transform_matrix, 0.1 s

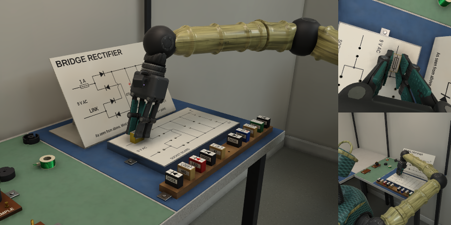R 818 142 30, 3 35 -94, 100 -8 0, 17. Camera 273 791 410, 53 -77 -36, -82 -58 2
matrix: 0.075 0.997 0.027 0.818 0.935 -0.080 0.346 0.142 0.347 -0.001 -0.938 0.030; gripper: 0.017

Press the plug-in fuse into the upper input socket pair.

matrix: 0.070 0.997 0.020 0.819 0.934 -0.073 0.351 0.141 0.351 -0.006 -0.936 0.031; gripper: 0.000
